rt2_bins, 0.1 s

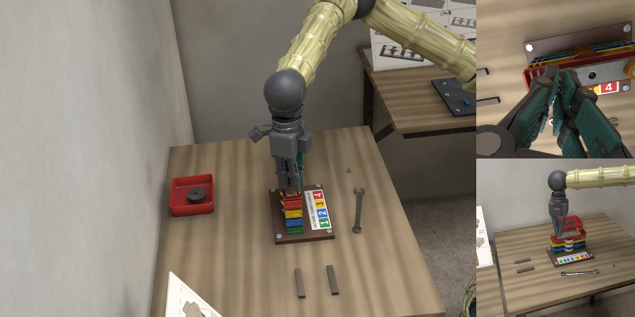R 760 -91 142, 0 0 -100, -64 -77 0, 6. Camera 1057 947 951, -14 -82 -56, -96 24 -11

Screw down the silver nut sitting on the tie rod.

0 128 128 128 128 128 86 254
